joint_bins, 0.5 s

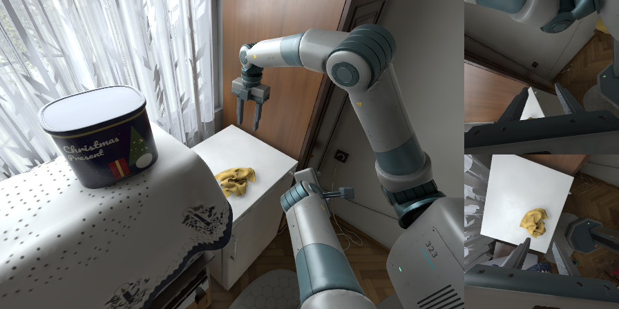R joints 146 4 127 87 26 70 67, 510 -570 1223, 0 0 -100, -81 58 0, 59. L joints 119 0 -103 105 -12 33 -112, 302 -281 1185, -53 -62 -58, -28 77 -57, 71. Torso joints 713. Camera 603 170 1731, -4 -74 -67, -100 3 2

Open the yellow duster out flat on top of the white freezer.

99 132 141 141 153 93 44 86 62 122 135 140 139 26 129 118 128
